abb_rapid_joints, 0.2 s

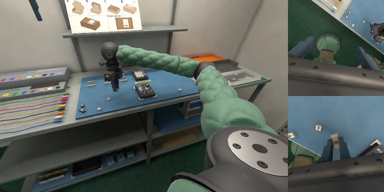R joints 76 59 -67 117 88 -103 26, 687 -308 74, 1 0 -100, 50 -86 0, 17. L joints 125 25 -88 98 -57 101 -104, 641 -27 436, 0 0 -100, 0 -100 0, 110. Torso joints 488. Base. Camera 129 -58 462, 62 -51 -60, -64 -77 0
T_ROB_R: MoveAbsJ [76.2,59.0,-67.2,116.6,87.8,-102.5,25.6], vmax, fine, tool0;
T_ROB_R: g_MoveTo 16.5;
T_ROB_L: MoveAbsJ [124.9,25.3,-87.9,97.5,-56.5,101.4,-103.6], vmax, fine, tool0;
T_ROB_L: g_MoveTo 110.0;
Set_torso [488.4];
Set_base [0.0,0.0,0.0];

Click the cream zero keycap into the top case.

T_ROB_R: MoveAbsJ [75.3,65.3,-66.3,120.2,89.2,-101.7,10.2], vmax, fine, tool0;
T_ROB_R: g_MoveTo 12.0;
Set_base [0.0,-0.1,0.0];
